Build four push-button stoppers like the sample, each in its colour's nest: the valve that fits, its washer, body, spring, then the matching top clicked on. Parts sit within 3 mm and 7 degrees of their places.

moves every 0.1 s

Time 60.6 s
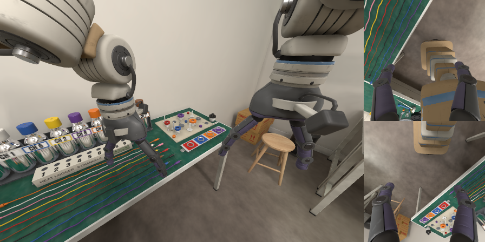C530 R540547294500600500403500524126t500426646i500574647e570481244 L470562300500600500597500477126t500575646i500426647e416487284 E514530

R500499499 L500499499
R500497498 L500497499
R500493498e500497504 L501492498e501498506
R501487498e501491507 L501486498e502494509
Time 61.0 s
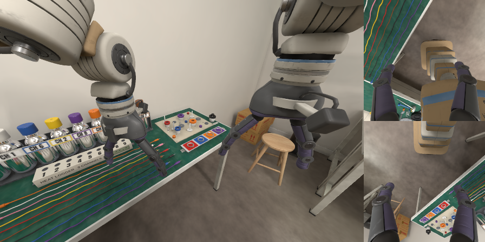C530 R540547294500600500403500523126t500426646i500574647e570482245 L470562301500600500597500476126t500575646i500426647e416488285 E514530

R501480499e500486507 L501481499e502488510
R501476499e497482505 L500476499e502485507
R500472498e493480503 L500472498e503482505
R500472498e494480502 L500472498e503481504
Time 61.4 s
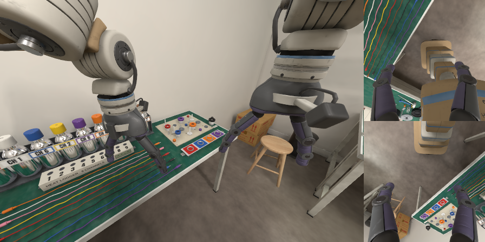C530 R540545295500600500403500524126t500426646i500574647e569484247 L471560302500600500597500477126t500575646i500426647e417491288 E514530

R500475498e495480502 L501474498e503482504
R501479499e498481502 L501478499e503483504
R501479499e499480501 L501479499e502483504
R501477499e497479500 L501477499e502481503
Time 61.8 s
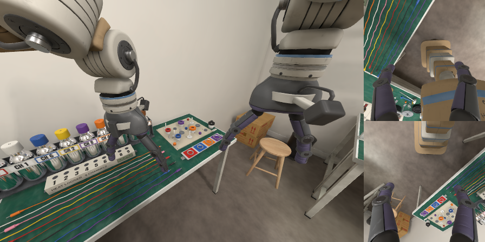C530 R540545296500600500403500524126t500426646i500574647e568483248 L471560303500600500597500477126t500575646i500426647e418491291 E514530

R500478498e498479501 L500477498e502480502
R500478498e498480501 L500477498e501479500
R500477498e498479501 L501477499e501479500
R501477498e498479500 L501477499e502478500
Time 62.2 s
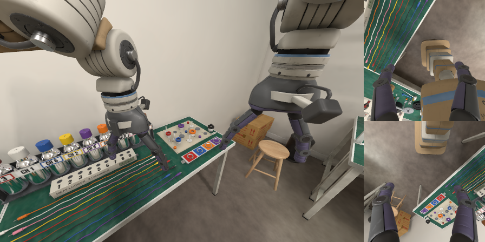C530 R540545297500600500403500524126t500426646i500574647e568484249 L471560304500600500597500477126t500575646i500426647e418493291 E514530

R501478499e498480501 L500478498e501479500
R501478499e498480501 L500478498e501479500
R500478499e499479501 L501478499e501479501
R500480498e502480502 L501480499e501480502
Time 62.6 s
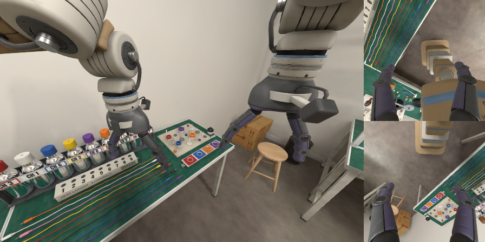C530 R541546298500600500403500524126t500426646i500574647e568484249 L471561304500600500597500477126t500575646i500426647e419493292 E514530

R501483498e506481504 L501483498e500481503
R501489498e505488504 L500489498e500488503
hold
hold
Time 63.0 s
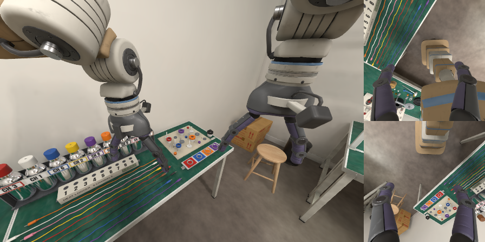C530 R541547298500600500403500523126t500426646i500574647e570484251 L471563304500600500597500477126t500575646i500426647e418493293 E514530

hold
hold
hold
hold
L501498499 B503498505
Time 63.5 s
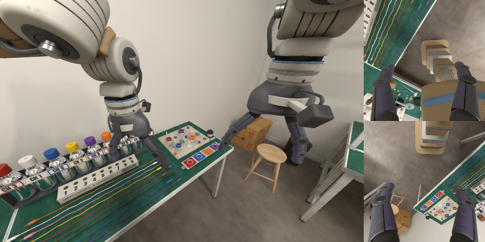C530 R541547298500600500403500524126t500426646i500574647e569484250 L471562304500600500597500477126t500575646i500426647e418493293 E514530

B507494513
B511490522
B516486530
B520483538
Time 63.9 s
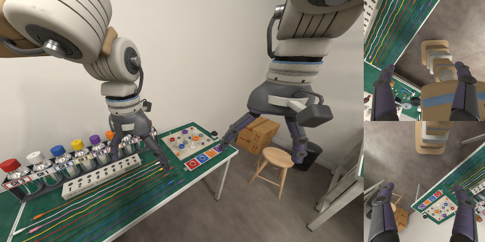C530 R541547298500600500403500524126t500426646i500574647e570484251 L472562305500600500597500477126t500575646i500426647e419493293 E514530

B524480546
B528477553
B532474559
B536471565
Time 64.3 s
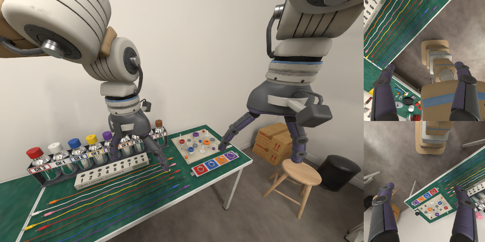C530 R541547298500600500403500524126t500426646i500574647e569484251 L471562305500600500597500477126t500575646i500426647e419493293 E514530

B539469571
B541468575
B544466581
B545465582
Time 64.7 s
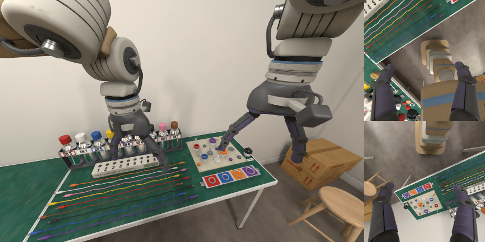C530 R541547298500600500403500524126t500426646i500574647e569484251 L471562305500600500597500477126t500575646i500426647e418493293 E514530

B547464585
B547464586
B546464585
B547464585
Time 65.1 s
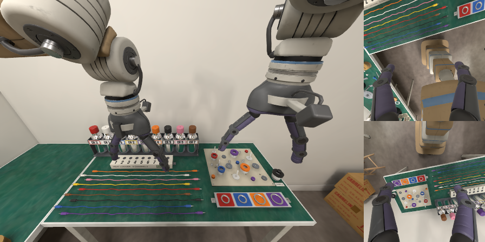C530 R541547298500600500403500524126t500426646i500574647e569484251 L471562305500600500597500477126t500575646i500426647e418493293 E514530

B545465582
B543466579
B542467576
B539470571
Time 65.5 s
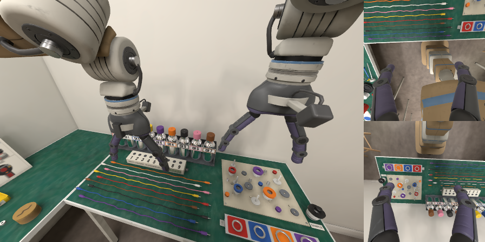C530 R541547298500600500403500524126t500426646i500574647e569484251 L471562305500600500597500477126t500575646i500426647e418493293 E514530

B535472564
B533473560
B529476554
B524480546
